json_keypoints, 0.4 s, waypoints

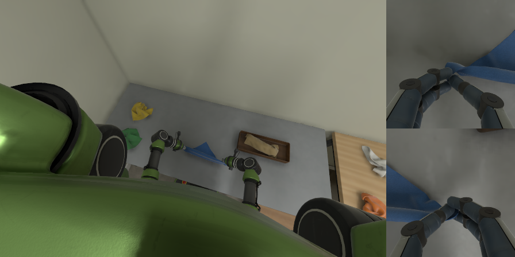R 331 -142 877, 18 8 -98, 0 -100 -8, 0, tips 0 -3 146, 12 4 146, -12 7 148. L 332 189 877, 17 -7 -98, 1 -100 8, 0, tips 0 6 146, 12 -6 147, -12 -5 147. Base. Head 18 66. Camera 88 18 1823, 39 13 -91, 30 -95 0
{"right": {"points": [309.6, -150.7, 994.8, 331.3, -131.6, 877.9, 331.3, -151.5, 876.3], "thumb": [0.0, -2.6, 146.1], "index": [11.5, 3.8, 146.3], "middle": [-11.5, 7.3, 147.5]}, "left": {"points": [310.7, 198.2, 995.1, 331.7, 179.3, 878.0, 331.6, 199.2, 876.5], "thumb": [0.0, 6.1, 146.1], "index": [11.5, -6.2, 147.2], "middle": [-11.5, -5.1, 147.1]}, "base": [0.0, 0.0, 0.000], "head": [0.310, 1.145]}

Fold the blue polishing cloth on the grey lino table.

{"right": {"points": [279.8, -150.4, 962.1, 301.0, -132.0, 845.0, 301.0, -151.9, 843.6], "thumb": [0.0, 6.4, 141.2], "index": [11.5, -2.0, 143.5], "middle": [-11.5, -2.2, 143.6]}, "left": {"points": [280.8, 197.1, 962.0, 301.4, 178.6, 844.8, 301.3, 198.6, 843.3], "thumb": [0.0, -3.7, 141.6], "index": [11.5, 0.8, 144.3], "middle": [-11.5, 2.8, 144.2]}, "base": [0.1, 0.0, 0.000]}
